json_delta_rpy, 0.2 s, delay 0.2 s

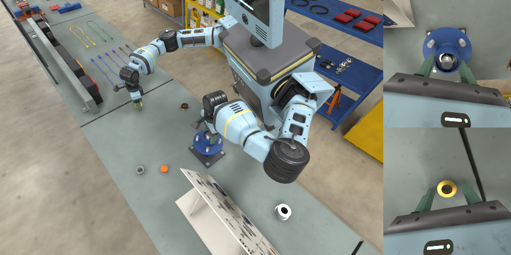R 606 -262 20, 1 0 -100, 0 -100 0, 66. L 374 158 133, 4 1 -100, -2 -100 -1, 57. Base. Camera 653 604 882, -24 -55 -80, -92 40 0

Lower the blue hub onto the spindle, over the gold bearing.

{"left": {"position": {"x": 1.1, "y": 0.6, "z": -2.9}, "rotation": {"roll": -0.2, "pitch": 0.7, "yaw": 0.0}, "grip": 0.43}}
